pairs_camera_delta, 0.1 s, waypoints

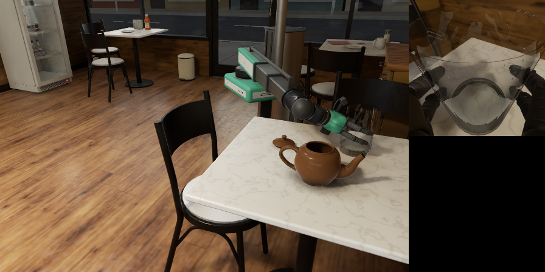R 558 -18 1167, 90 30 30, 15 42 -89, 93, tips 19 -54 146, 18 55 146, -18 59 147, -18 -56 147. Camera 1332, -2 -90 -43

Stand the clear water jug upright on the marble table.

position x=-1 y=+0 z=+0 rotation rx=+0.4 ry=-0.2 rz=+0.2 grip=+4 thumb thumb_x=+0 thumb_y=-3 thumb_z=+0 index index_x=+0 index_y=+3 index_z=+0 middle middle_x=+0 middle_y=+3 middle_z=+0 ring ring_x=+0 ring_y=-3 ring_z=+0
